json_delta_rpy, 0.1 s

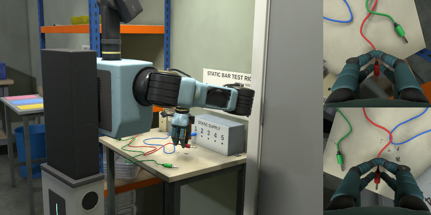R 393 11 889, 2 8 -100, 91 40 5, 0, tips 19 -2 130, 19 8 130, -19 13 131, -19 -11 130. L 457 406 886, -5 2 -100, -74 68 5, 0, tips 19 3 131, 19 -7 132, -19 -13 131, -19 11 130. Base. Camera -644 -986 1326, 67 72 -20, 73 -68 1

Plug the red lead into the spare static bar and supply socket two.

{"right": {"position": {"x": 10.8, "y": 9.9, "z": 0.6}, "rotation": {"roll": 0.2, "pitch": -0.6, "yaw": 6.6}}, "left": {"position": {"x": 9.3, "y": -0.7, "z": -0.1}, "rotation": {"roll": 0.5, "pitch": 0.4, "yaw": -6.6}}}
